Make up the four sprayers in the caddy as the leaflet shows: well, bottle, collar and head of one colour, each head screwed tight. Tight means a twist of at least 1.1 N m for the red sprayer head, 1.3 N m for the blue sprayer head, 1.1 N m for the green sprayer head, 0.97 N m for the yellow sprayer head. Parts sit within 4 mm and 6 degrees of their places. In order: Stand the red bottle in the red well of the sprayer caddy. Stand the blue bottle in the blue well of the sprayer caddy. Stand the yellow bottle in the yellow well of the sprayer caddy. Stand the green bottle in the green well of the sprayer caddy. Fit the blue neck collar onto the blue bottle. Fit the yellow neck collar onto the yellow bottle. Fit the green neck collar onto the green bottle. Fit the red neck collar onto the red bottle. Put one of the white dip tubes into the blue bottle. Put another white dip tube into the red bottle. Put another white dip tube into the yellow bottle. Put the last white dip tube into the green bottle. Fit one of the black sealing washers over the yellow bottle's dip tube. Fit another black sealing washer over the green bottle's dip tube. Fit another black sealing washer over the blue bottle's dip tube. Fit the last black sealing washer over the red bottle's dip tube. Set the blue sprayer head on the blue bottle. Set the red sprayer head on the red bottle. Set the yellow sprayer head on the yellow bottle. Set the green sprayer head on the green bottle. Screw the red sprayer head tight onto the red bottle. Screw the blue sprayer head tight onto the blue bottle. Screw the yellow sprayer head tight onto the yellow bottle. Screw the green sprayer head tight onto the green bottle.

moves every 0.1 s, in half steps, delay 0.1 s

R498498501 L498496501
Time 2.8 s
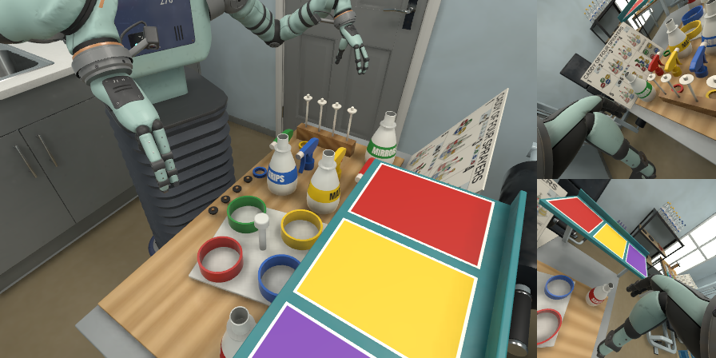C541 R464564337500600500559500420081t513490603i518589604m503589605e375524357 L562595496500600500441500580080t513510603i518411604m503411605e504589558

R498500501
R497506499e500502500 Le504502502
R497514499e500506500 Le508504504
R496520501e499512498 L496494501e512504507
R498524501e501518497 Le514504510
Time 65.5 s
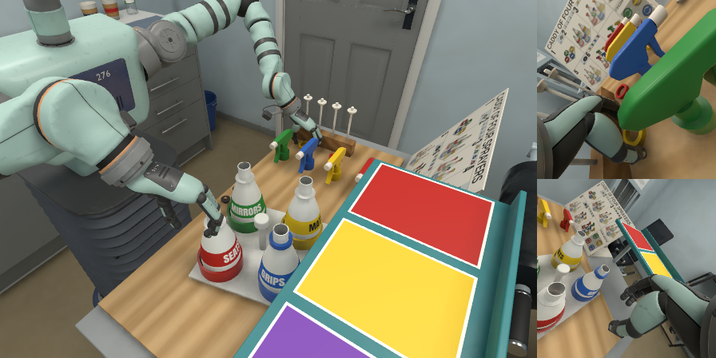C541 R472584327501600500598499482037t513515605i520565605m505564605e385550297 L528643462503600508409500541048t512491604i520430606m505430605e481554522

R399494459501516504500
R406500464501516502500
R420504469501514502500m500501500
R443510480
R465514487499504503500
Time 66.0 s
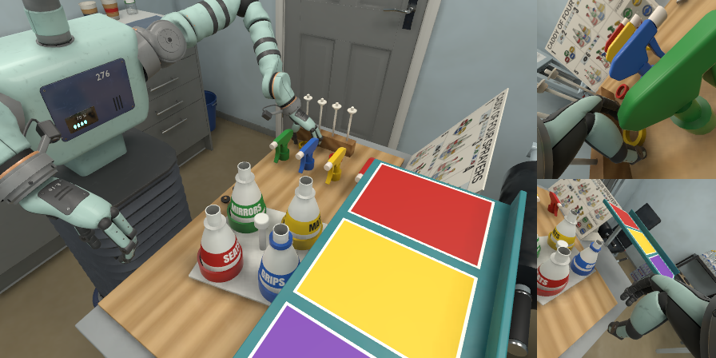C541 R448585317501600500595499468038t513514605i520564605m505564606e357546296 L528643462504600508409500541048t512491604i520430606m505430605e481554522

R484508494
R494502499
hold
Lt501496500i500502500m500503500
Lt501494500i500504500m500505500
Li500504500m500505500
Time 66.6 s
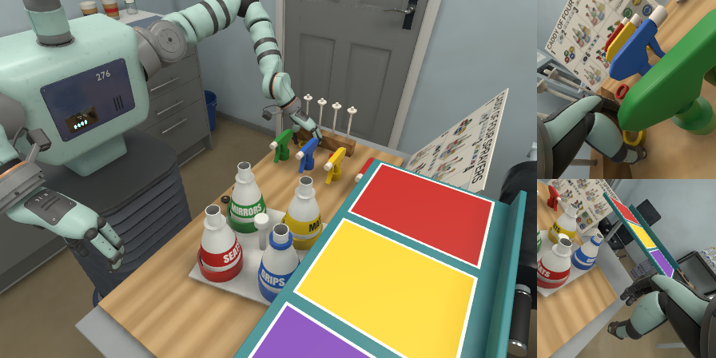C541 R445587316500600500594500467039t513514605i520564605m505565606e353546297 L528643462503600508409500541047t512490604i520430606m505431605e481554522

Lt500495500i500505500m500505500
Lt500496500i500505500m500505500
Li500506500m500505500
Lt500502500i500506500m500500499
Lt500497499i500502499m500501499
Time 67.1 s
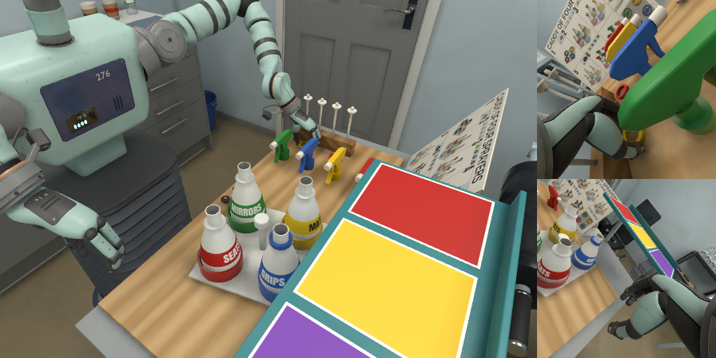C541 R445587316500600500594500467039t513514605i520564605m505565606e353546297 L528643462503600508409500541035t513485604i520437606m505437606e481554522

Lt500492499i500502499m500503499
Lt501488498i500502499m500504499
Lt501492500m500503500
L498496501t501493499m500504499
L498488501
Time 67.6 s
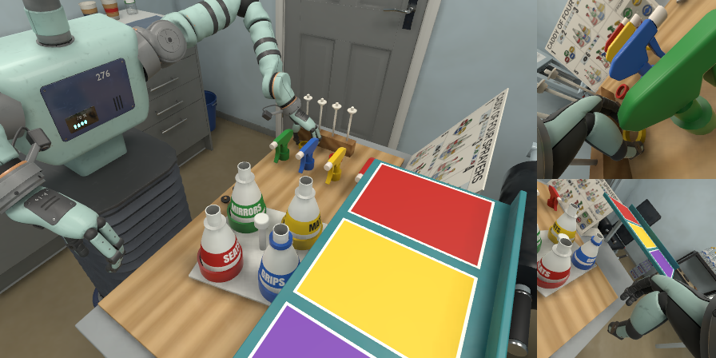C541 R445587316500600500594500467039t513514605i520564605m505565606e353546297 L528643462503600508409500541033t513484604i520438605m505438605e481554522

L498474501t500492499i499504500
L497450499
L498426497
L496410483m500505499
L494404466t501491498i499505499
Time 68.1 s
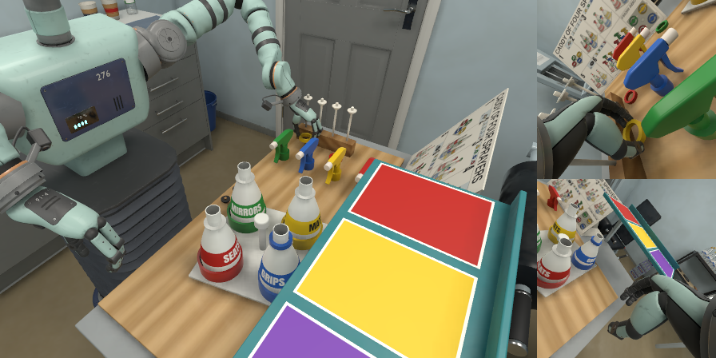C541 R445587316500600499594500467039t513514605i520564605m505565606e353546297 L528633462504600508409500541033t513484604i520438606m505438605e478547523

L492412445t501489498m500506499
L491424429
L491436417
L489444411e558544461
L489450407
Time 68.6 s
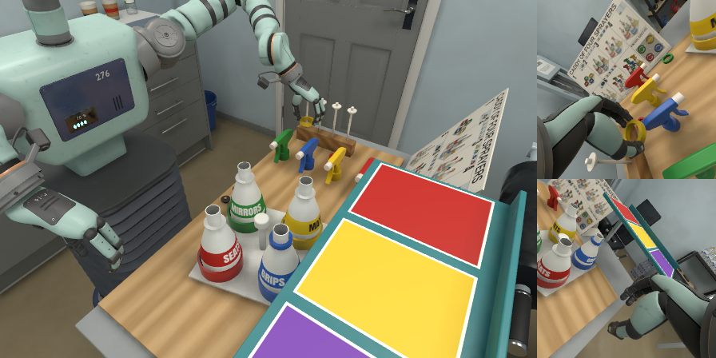C541 R445587316500600499594500467039t513514605i520564605m505565606e353546297 L526611445504600508409500541033t513484604i520438605m505438605e481547520

L489454404
L488458402
L487462401
L487468401
L487472401
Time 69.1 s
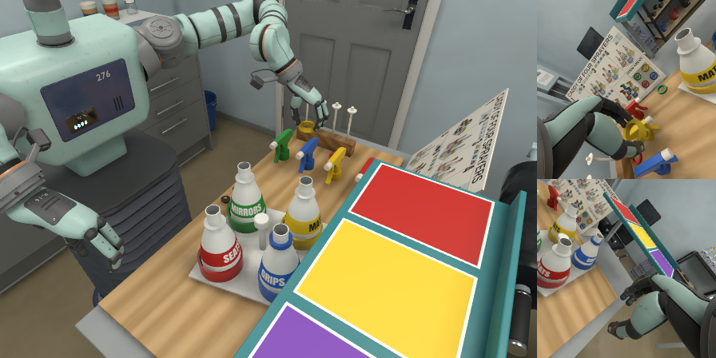C541 R445587316500600499594500467039t513514605i520564605m505565606e353546297 L524600418503600508409499541033t513484604i520438605m505438605e499558500

L486476399
L486478399
L487482398
L489490400
L488498410
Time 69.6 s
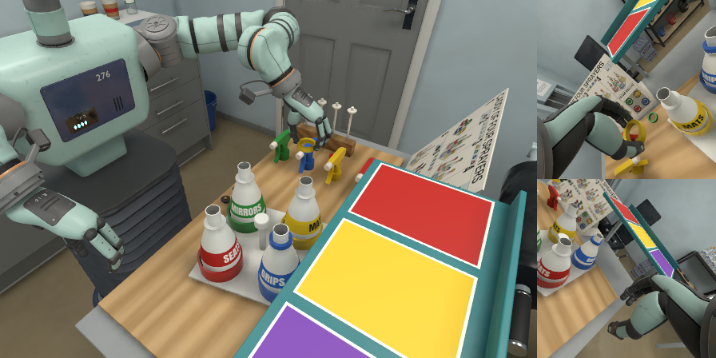C541 R445587316500600499594500467039t513514605i520564605m505565606e353546297 L521594390503600509409499541033t513484604i520438605m505438605e507559470

L489508426
L493516454
L499522481
L501514497
L499504503
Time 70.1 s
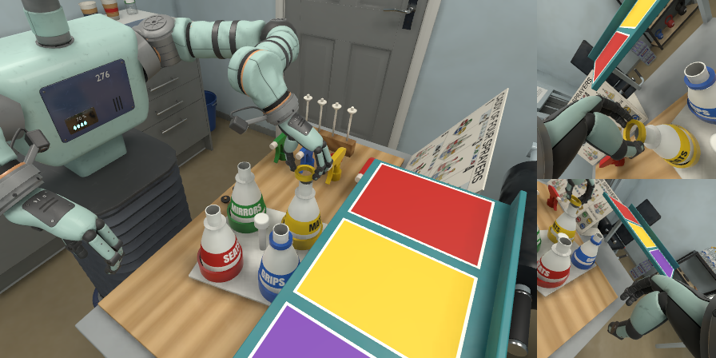C541 R444587315500600500594500467039t513514605i520564605m505565606e353546297 L519597372503600509409500541033t513484604i520438605m505438605e506561452

hold
hold
hold
hold
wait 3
L501496504t500490498i500504499m500506498
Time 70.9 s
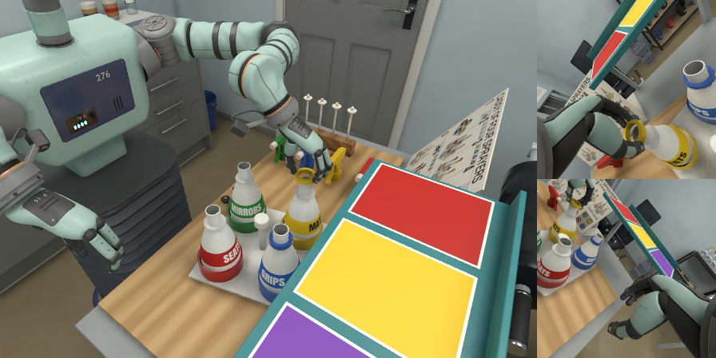C541 R444587316500600500594500467039t513514605i520564605m505565606e353546297 L519598372503600508409500541033t513484604i520438605m505438605e506562452

hold
L499498506
hold
hold
L500504500
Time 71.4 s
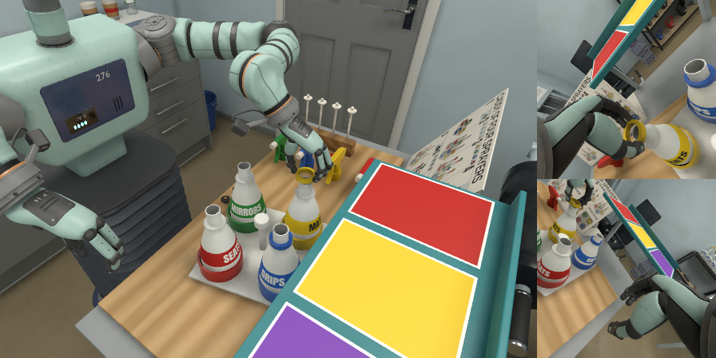C541 R444587316500600500594500467039t513514605i520564605m505565606e353546297 L519598372504600508409500541033t513484604i520438605m505439605e506562453

L502510499
L501512502
L499512503
L498508504
hold
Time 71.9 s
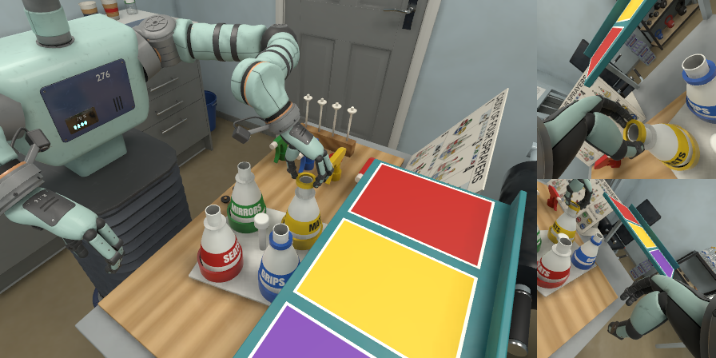C541 R444587316500600500594500467039t513514605i520564605m505565606e353546297 L519601372503600508409500541033t513484604i520438605m505439605e506564453

hold
hold
hold
L498508501
L498518501
L499522503
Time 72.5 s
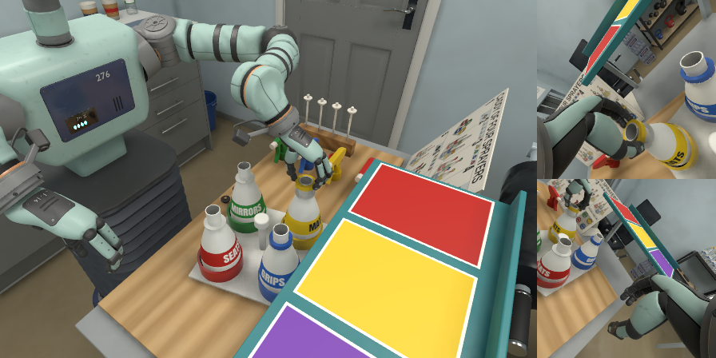C541 R444587316500600500594500467039t513514605i520564605m505565606e353546297 L519603372504600508409500541033t513484604i520438605m505439605e506565453

L499520503
L498512504
hold
hold
hold
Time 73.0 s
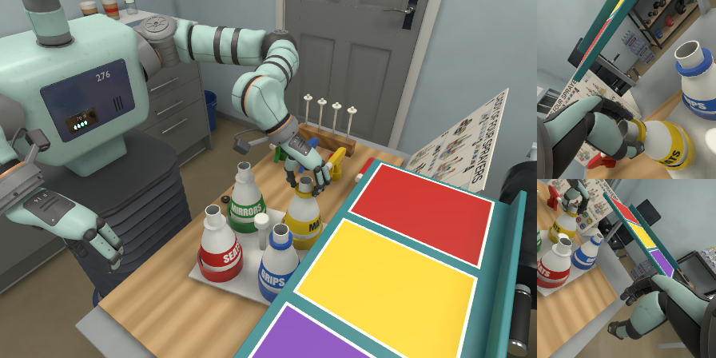C541 R444587316500600500594500467039t513514605i520564605m505565606e353546297 L519607372503600508409500541033t513484604i520438605m505439605e506567453

Lt500495499i500502500m500503499
Lt500499500i500501500m500501500
Lt500501500i500499500m500499500
Lt500501500i500498500m500498500
Lt500502500i500497500m500497500
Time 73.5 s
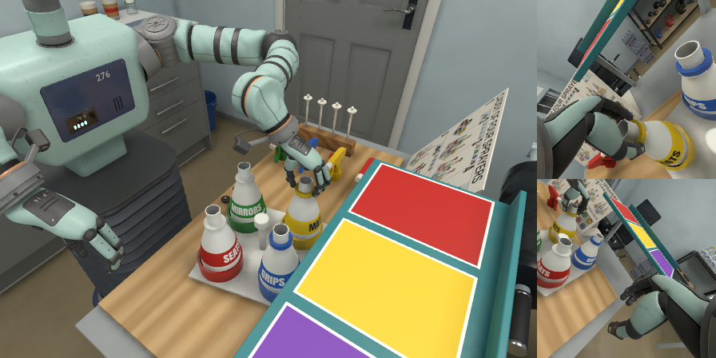C541 R444587316500600500594500467039t513514605i520564605m505565606e353546297 L519607372504600508409500541035t513486604i520437605m505438605e506567453

Lt500503500i500497500m500497500
Lt500505500i500495500m500495500
Lt500504500
hold
Lt500501500
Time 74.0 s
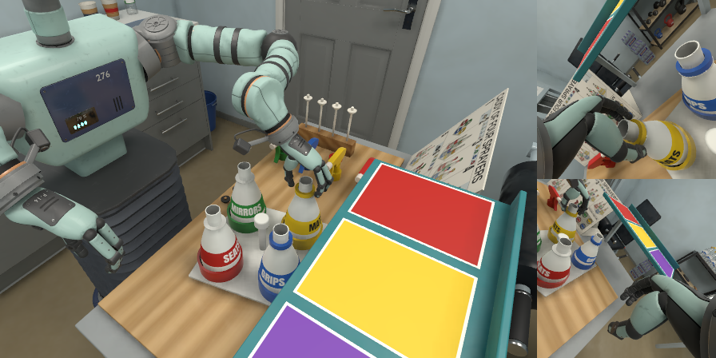C541 R444587316500600500594500467039t513514605i520564605m505565606e353546297 L519607372504600508409500541045t513490604i520432605m505432605e506567453

L498484501m500499500
L499462503
L509448506498512501500
L528446513498532501500
L544466519497552502500i500499500
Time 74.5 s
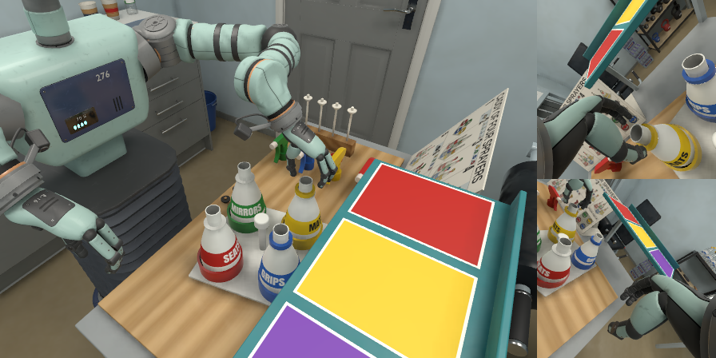C541 R444587315500600500594500467039t513514605i520564605m505565606e353546297 L521599372504600507412500548047t513491604i520431605m505431605e507564454

L553502522495566503500
L558530522495572503500
L558548522497574502500
L558562522498574504500
L555574521498572504500
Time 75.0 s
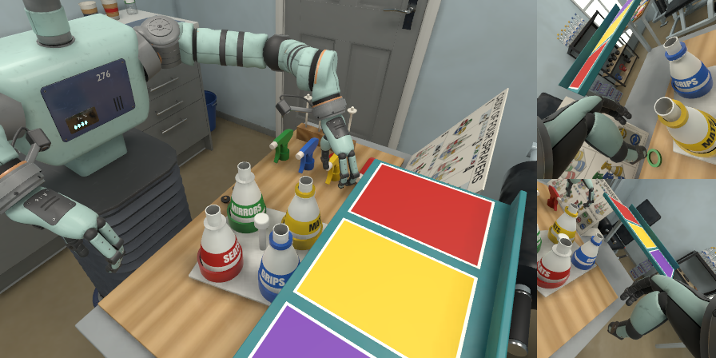C541 R445587316500600500594500467039t513514605i520564605m505565606e353546297 L536605378503600503459499591047t513491604i520431605m505431605e507574467

L551582519498568504500
L547588517499562503500
L536588514498548501500
L523580509500528500500
L512564507501514497500
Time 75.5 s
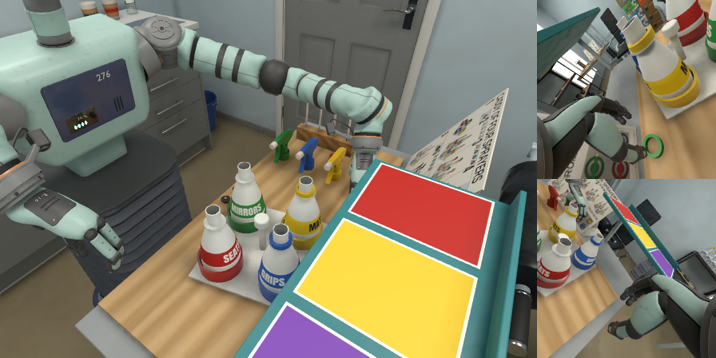C541 R445587316500600500594500467039t513514605i520564605m505565606e353546297 L549629382499600500512500599047t513491604i520431605m505431605e504586458

L503544505
L499524503
hold
hold
hold
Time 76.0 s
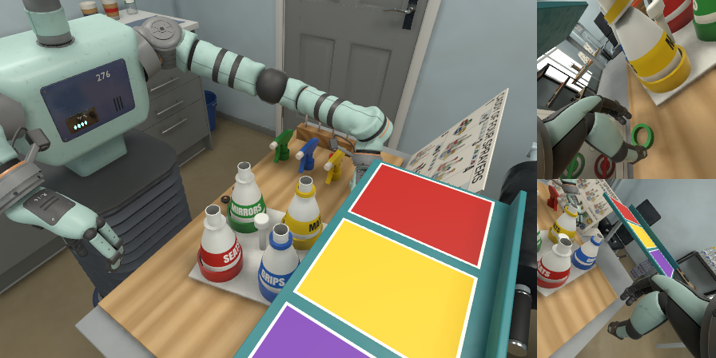C541 R444587316500600500594500467039t513514605i520564605m505565606e352546297 L550638382500600500516500599047t513491604i520431605m505431605e502590453

L497496502500500500500
hold
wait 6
L498506501
L498516501
L498522501
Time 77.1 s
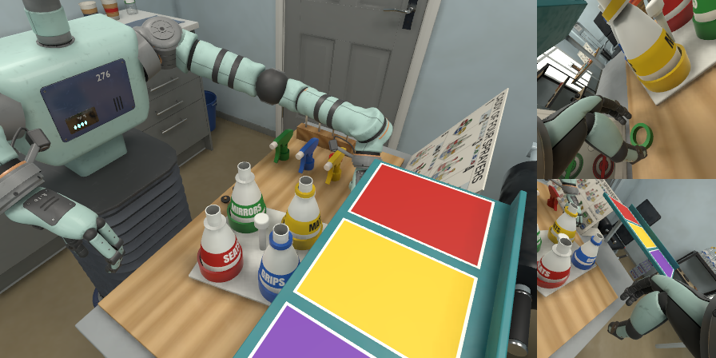C541 R444587316500600500594500467039t513514605i520564605m505565606e352546297 L550639382500600500516500599047t513491604i520431605m505431605e502590453

L497526502
L498516504
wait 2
Lt500497500i500503500m500503500
Lt500495500i500505500m500505500
Lt500495500
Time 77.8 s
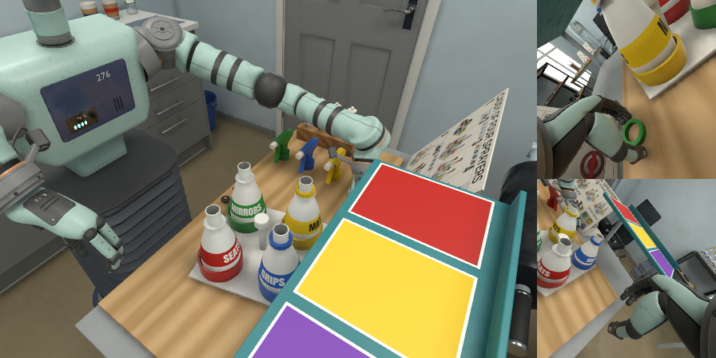C541 R444587316500600500594500467039t513514605i520564605m505565606e352546297 L550644382500600500516500599047t513490604i520431605m505431605e501592451

Lt500495500i500505500m500505500
Lt500496500i500505500m500505500
Lt500496500i500505500m500505500
Lt500501500i500503500m501500500
Lt500496500i499501500m500501500
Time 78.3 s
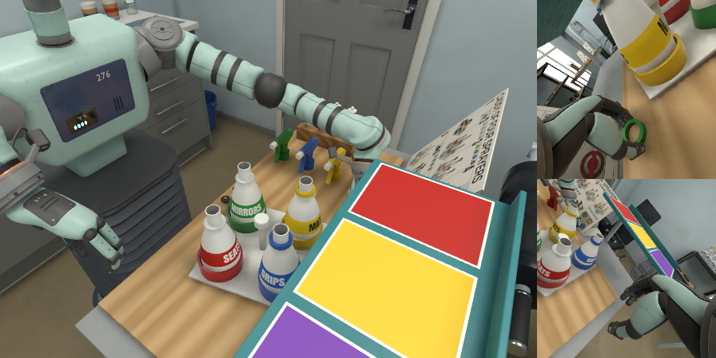C541 R445587316500600500594500467039t513514605i520564605m505565606e352546297 L550644382500600500516500599035t513486605i520438605m505438605e501592451

Lt500491499i499503499m500502499
Lt501487498i499504499m499505499
Lt501489498
Lt501489498i499507499m500506498
L497488502
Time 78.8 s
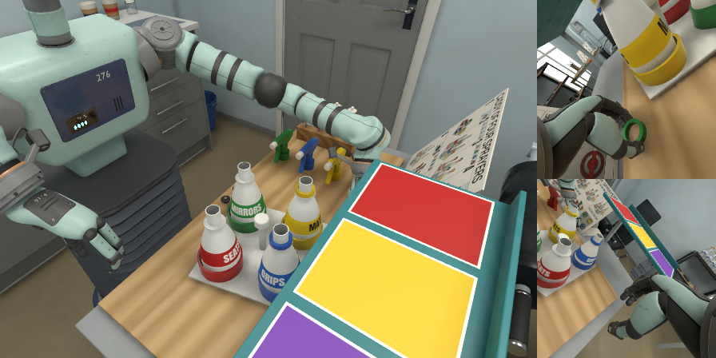C541 R445587316500600500594500467039t513514605i520564605m505565606e352546297 L550644382500600500516500599033t513484604i520438605m505438605e501592451

L497476502
L497454502
L497432502
L497414502
L494400502
